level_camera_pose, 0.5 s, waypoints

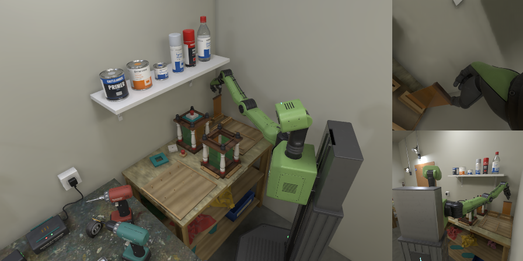R 115 809 1610, 20 92 33, -76 -7 65, 26, tips 15 26 124, 24 67 125, 6 68 125, -10 40 66. Base. Camera 1067, -3 58 81, 100 5 0
R529702652520592533424493565026t500500500i500500500m500500500r500500500 B500500500

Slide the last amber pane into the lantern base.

R529713653520592533424493565026
